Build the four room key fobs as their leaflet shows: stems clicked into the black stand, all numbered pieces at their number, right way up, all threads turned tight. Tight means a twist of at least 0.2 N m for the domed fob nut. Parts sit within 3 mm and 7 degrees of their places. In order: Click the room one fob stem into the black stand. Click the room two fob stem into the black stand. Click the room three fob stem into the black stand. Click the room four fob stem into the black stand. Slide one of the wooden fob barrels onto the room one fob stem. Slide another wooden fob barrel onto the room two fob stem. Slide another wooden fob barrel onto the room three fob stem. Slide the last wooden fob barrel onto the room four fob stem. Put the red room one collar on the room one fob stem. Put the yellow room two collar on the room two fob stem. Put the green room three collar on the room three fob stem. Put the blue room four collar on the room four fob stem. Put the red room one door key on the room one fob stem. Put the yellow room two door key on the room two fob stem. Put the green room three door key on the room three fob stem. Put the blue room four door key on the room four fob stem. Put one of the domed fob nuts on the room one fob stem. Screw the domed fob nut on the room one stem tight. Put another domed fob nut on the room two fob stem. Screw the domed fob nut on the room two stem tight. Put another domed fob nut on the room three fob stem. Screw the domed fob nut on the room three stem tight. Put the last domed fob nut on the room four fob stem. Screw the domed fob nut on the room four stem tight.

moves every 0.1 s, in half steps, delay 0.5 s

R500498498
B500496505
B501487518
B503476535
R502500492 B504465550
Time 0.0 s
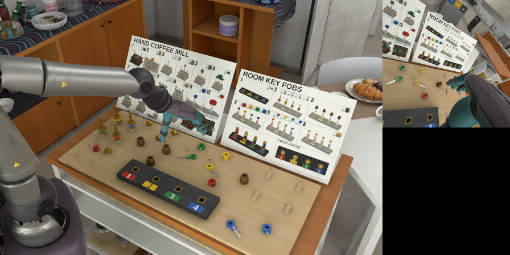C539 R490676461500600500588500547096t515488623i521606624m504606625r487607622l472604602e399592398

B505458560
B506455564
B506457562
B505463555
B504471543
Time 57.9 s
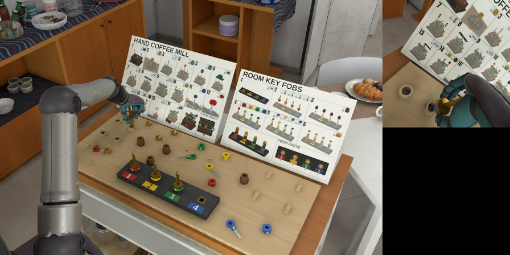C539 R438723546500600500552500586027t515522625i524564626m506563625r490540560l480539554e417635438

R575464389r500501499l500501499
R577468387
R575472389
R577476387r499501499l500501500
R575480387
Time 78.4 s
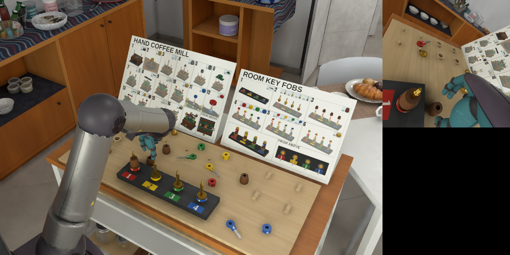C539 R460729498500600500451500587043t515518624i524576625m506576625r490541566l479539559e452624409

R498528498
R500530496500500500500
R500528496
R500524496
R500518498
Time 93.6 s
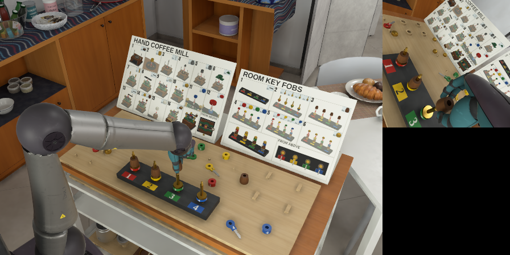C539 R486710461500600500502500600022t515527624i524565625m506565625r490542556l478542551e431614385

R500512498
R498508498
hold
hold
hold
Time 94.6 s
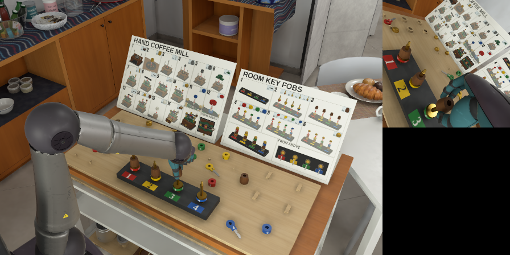C539 R486715461500600502502498600022t515527624i524564625m506565625r490542556l478542551e434614386

R498534498
R498528498
R500522498
R500512498
hold
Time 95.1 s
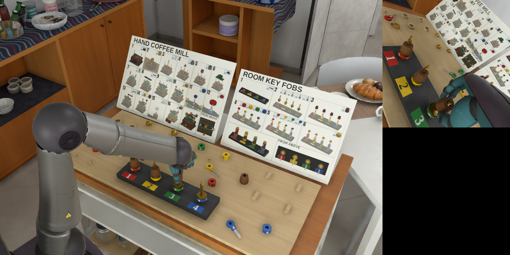C539 R486722461500600502502498600022t514527624i524564625m506565625r490543556l478542551e438615388

hold
hold
Rt501509498i499496499m500495498
Rt500499500i500499500m500499500
Rt500498500i500502500m500502500
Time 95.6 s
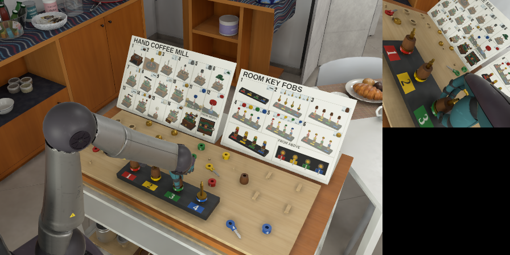C539 R486726461500600502502498600023t514527624i523565625m506565625r490543556l478542551e441616389

Rt500496500i500504500m500504500
Rt500492500i500510500m500510500r500499502l500499501
Rt501492500i500509500m500509500r500498504l501497503
Rt501495500r500499503l501498505
Rt501499500r500499507
Rm501500500l500500502
Rl500500503
Rr500500502l500500503
hold
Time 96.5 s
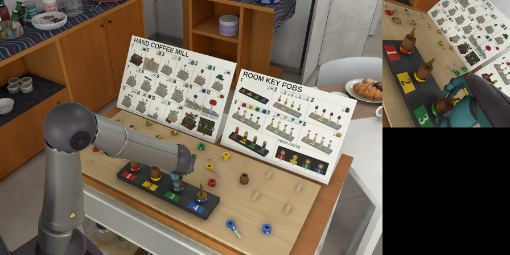C539 R486726461500600502502498600042t514518624i524574625m506575625r490541559l479540553e441616389

R500488498r500500501l500500502
R500474498
R500454498
R498436498
R504426500
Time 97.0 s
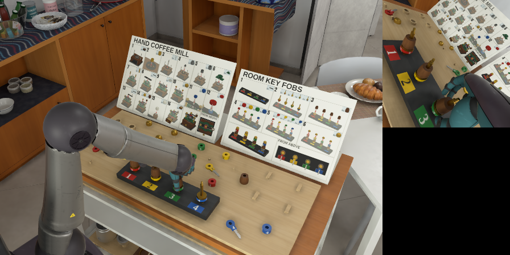C539 R486726461500600502502498600042t515518624i524575625m507575625r490541565l479539558e441616389

R516422503
R544436510
R581460520
R613486527498502500500
R629508532e596532552
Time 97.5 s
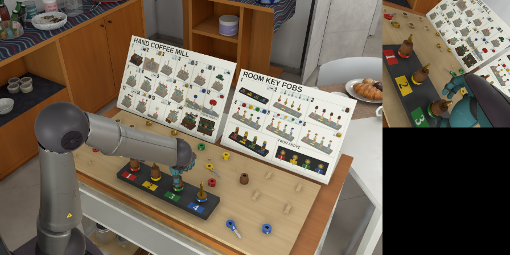C539 R486718461500600502502498600042t515518624i524575625m507575625r490541566l478539559e434614386

R629524532
R627534532
R623544529500500500500
R621552527
R615560527
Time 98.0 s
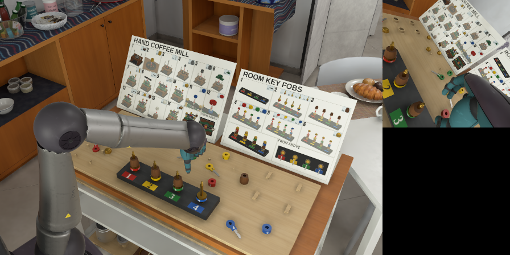C539 R501708465500600501503499600042t515518624i524575625m507575625r490541566l478539559e444617391

R607566527500502498500
R583564520
R552556512
R524538505500500498500
R506520500
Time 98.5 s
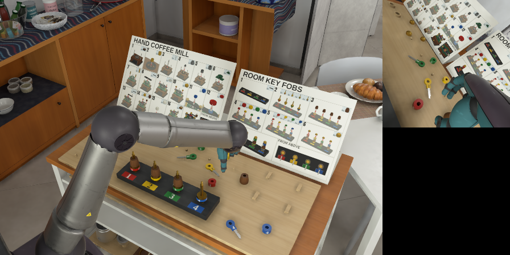C539 R528717472499600500503500600042t515518624i524575625m507575625r490541566l478539559e466630402

R500506500
hold
hold
hold
hold
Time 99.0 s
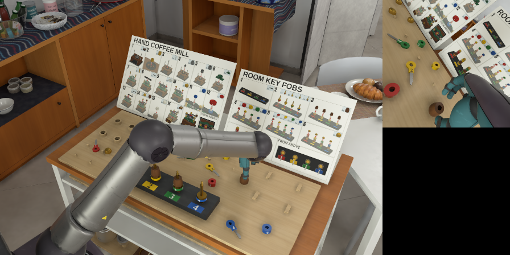C539 R542729475500600500504500600042t515518624i524575625m507575625r490541566l478539559e477640406

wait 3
R498508498
R498518500
R498526500
R498530500
R498528498
R498526498
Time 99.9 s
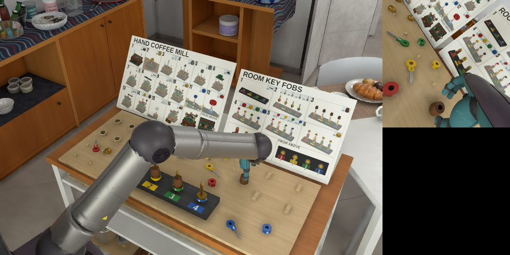C539 R542730475500600500503500600042t515518624i524575625m507575625r490541566l478539559e477640406

R498520498
R500514498
hold
hold
hold
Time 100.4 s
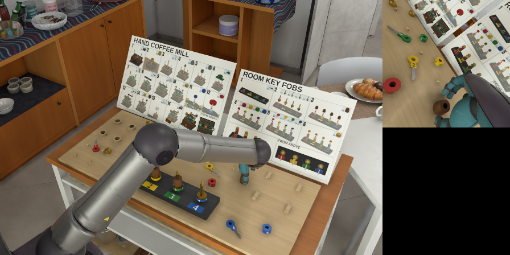C539 R542736476500600500503500600042t515518624i524575625m507575625r490541566l478539559e479642407

Rt500505500i500496500m500495500
hold
Rm500495500
Rt500504500i500496500m500495500
Ri500496500m500495500
Rt500503500m500495500
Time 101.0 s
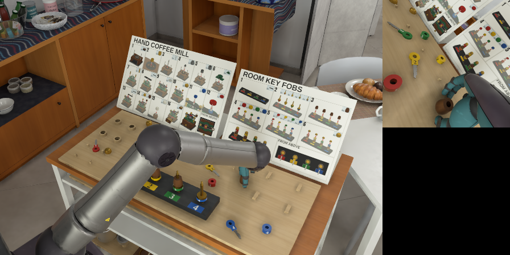C539 R542738475500600500503500600041t515519624i524575625m507574625r490541566l478539559e480643407

Rt500504500i500496500m500495500
Ri500496500m499500500
Rt500499500
Ri500496501m500501500
Rt500508499i500498500m500495499
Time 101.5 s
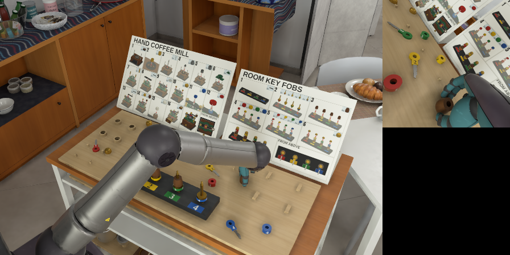C539 R542738475500600500503500600028t515524624i524568625m507566625r490541566l478539559e480643407

Rt501515497i499496499m500492498r500500497l501500497
R498496498t500511498i499498498m500494498
R498484498t500510497i499496498m500493497
R494468496t500512497i499495498m500492497r500500497l501500498
R481440487t500513497l500500498
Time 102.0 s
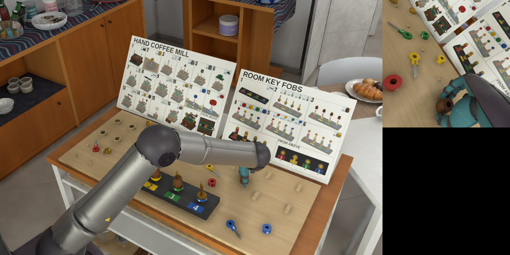C539 R542738475500600500503500600025t515525624i524564626m506566625r490541566l478539559e480643407

R465418474r500500497l500500498
R446404462r499500497l500500498e431432471
R432404451l500501498e420426464
R420410444t500515496i500495499m500491497r500501497l500501498
R413418438t500517495i499494498m500490496l500501498
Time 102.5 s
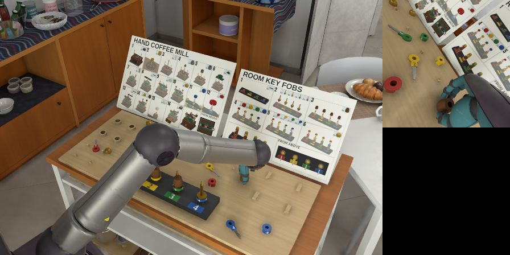C539 R541733475500600500503500600022t516527624i523564625m506565625r491541561l479539555e478640406

R407430434t500519494i499493498m499489496r500501498
R403442432r500501499l500501499
R401462430
R407480432r499501499
R430504451
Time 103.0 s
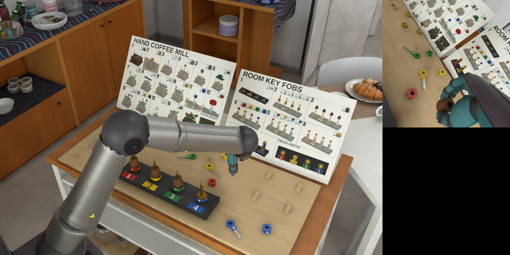C539 R527714465501600500504500600022t516527624i524564625m507565625r490541558l479540552e460625397

R459518472
R483520487
Rt500512497i500496499m501491497r500501499
hold
hold
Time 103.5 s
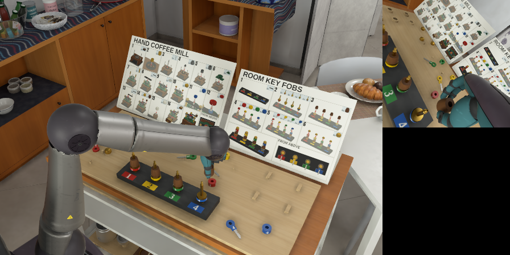C539 R507706451501600500504500600021t515528624i523564625m505565625r490542556l478541551e440615387

hold
R498508498500500498500
R496516498500500494500
R494520498502500492500
R496520496
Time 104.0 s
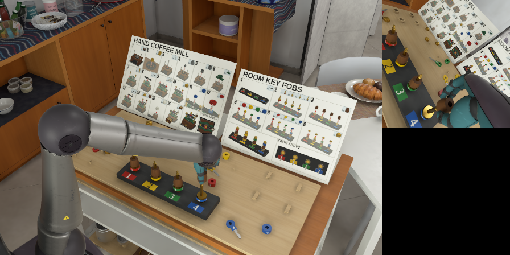C539 R505709449500600500503500600022t515528624i524564625m507565626r490543556l478541551e439615386

R496518496502500496500
R498516498
R498514498
R500512498
R500508498
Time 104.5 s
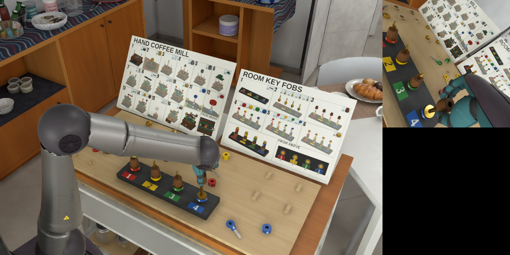C539 R505712449504600501503499600022t515528624i524564625m507565626r490543556l478541551e439615386

hold
hold
hold
R498508498i499497500m499490496
R498520498
